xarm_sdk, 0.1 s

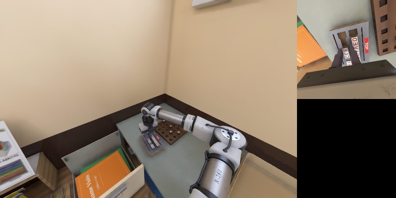R 687 195 872, 0 0 -100, 75 -67 0, 24. Base. Camera 255 32 1424, 82 30 -49, 35 -94 0
arm.set_servo_cartesian([687.1, 194.5, 872.3, 179.9, 0.1, 48.3])
arm.set_gripper_position(185)
base.move(0.0, 0.0, 0.0)

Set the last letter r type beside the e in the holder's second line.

arm.set_servo_cartesian([706.3, 168.7, 885.3, 179.9, 0.1, 48.8])
arm.set_gripper_position(247)
base.move(0.1, 0.0, 0.0)
